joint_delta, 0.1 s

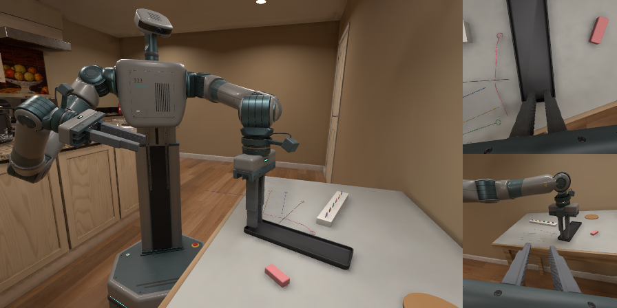R joints 33 25 -22 112 -94 68 -15, 598 -22 193, 20 94 -29, 92 -28 -29, 36. L joints 76 25 -74 56 -107 90 73, 779 254 26, 1 1 -100, 68 -73 0, 17. Torso joints 729. Camera 1265 58 304, -94 26 -22, 26 97 2

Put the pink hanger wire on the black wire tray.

L503502501502501503500501
